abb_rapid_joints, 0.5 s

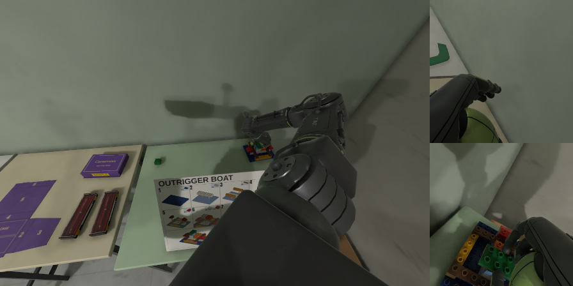R joints 33 86 -73 85 53 -71 149, 264 -676 66, 14 -11 -98, -62 -78 0, 16, tips 17 25 107, 17 67 108, 6 45 63, -10 42 56, -22 42 51. L joints 60 27 -10 108 47 -86 86, 575 163 556, 41 -84 -37, -89 -45 4, 96, tips 15 12 123, 21 -106 124, 4 -106 125, -13 -107 122, -28 -104 102. Torso joints 460. Base. Head -50 46. Camera 74 -63 690, 45 -53 -72, -76 -64 0
T_ROB_R: MoveAbsJ [32.8,86.2,-73.2,84.7,53.4,-70.7,148.8], vmax, fine, tool0;
T_ROB_R: g_MoveTo 16.1;
T_ROB_R: Set_thumb [17.1,25.1,106.8];
T_ROB_R: Set_index [17.2,67.1,107.9];
T_ROB_R: Set_middle [6.4,45.3,62.6];
T_ROB_R: Set_ring [-10.4,42.1,56.1];
T_ROB_R: Set_little [-22.0,41.6,50.7];
T_ROB_L: MoveAbsJ [60.3,27.3,-9.8,108.3,47.2,-85.7,86.4], vmax, fine, tool0;
T_ROB_L: g_MoveTo 96.0;
T_ROB_L: Set_thumb [15.0,12.0,123.1];
T_ROB_L: Set_index [21.1,-105.7,124.2];
T_ROB_L: Set_middle [4.0,-106.2,125.3];
T_ROB_L: Set_ring [-12.6,-106.9,121.5];
T_ROB_L: Set_little [-28.1,-104.4,102.2];
Set_torso [459.6];
Set_base [0.0,0.0,0.0];
Set_head [-49.8,45.9];

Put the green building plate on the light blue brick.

T_ROB_R: MoveAbsJ [32.5,86.5,-73.5,85.1,53.4,-70.2,149.0], vmax, fine, tool0;
T_ROB_R: g_MoveTo 0.7;
T_ROB_R: Set_thumb [17.3,27.0,106.3];
T_ROB_R: Set_index [17.7,64.5,107.3];
T_ROB_R: Set_middle [6.4,44.5,63.2];
T_ROB_R: Set_ring [-10.2,42.0,56.3];
T_ROB_R: Set_little [-21.6,41.6,50.6];
T_ROB_L: MoveAbsJ [60.3,27.3,-9.9,108.3,47.1,-85.7,86.4], vmax, fine, tool0;
Set_base [-0.1,-0.1,0.0];
